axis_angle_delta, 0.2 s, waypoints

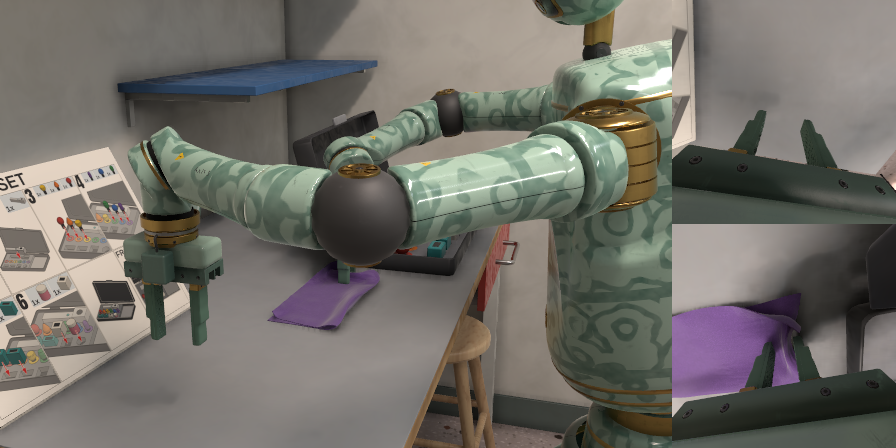R 521 -118 13, 1 5 -100, 0 -100 -5, 26. L 589 362 96, -1 1 -100, -100 1 1, 47. Base. Camera 136 1094 469, 31 -91 -27, -95 -31 -1

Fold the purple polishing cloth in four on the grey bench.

right position: 0.0 0.4 -0.3; rotation: 0.92 0.37 -0.15 0.7; gripper: 2.3
left position: 0.0 0.0 0.0
base: 0.0 0.0 0.0
